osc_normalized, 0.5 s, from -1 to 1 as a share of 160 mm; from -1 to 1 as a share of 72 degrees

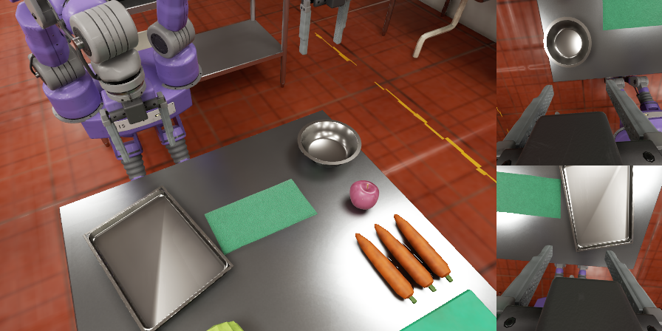R 499 -25 1090, 0 0 -100, 0 -100 0, 80. L 424 411 1146, 0 0 -100, 0 -100 0, 80. Camera 1007 -35 1576, -59 25 -77, 43 90 -4

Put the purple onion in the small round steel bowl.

[0.000, 0.000, 0.000, 0.000, 0.000, 0.000, -1.00, 0.174, 0.018, -0.146, 0.003, -0.014, 0.032, -1.00]
